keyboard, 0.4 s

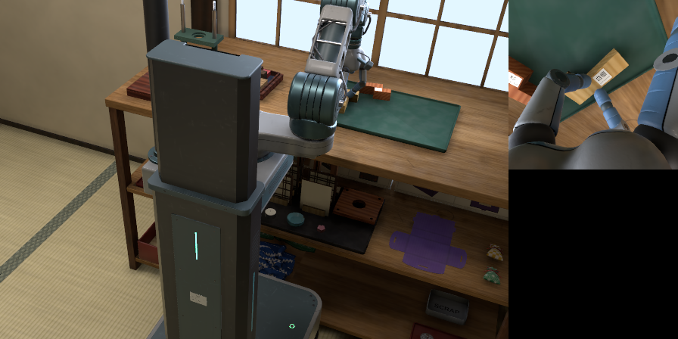R 314 904 1680, 0 100 0, -96 0 29, 14, tips 0 -18 158, 125 0 138, 0 16 158, -124 0 138. Base. Camera 1737, 2 59 81, 100 -3 0

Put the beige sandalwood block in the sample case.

> r1 x14 thumb 0 7 -3 index -7 0 6 middle 0 -9 -4 ring 8 0 7
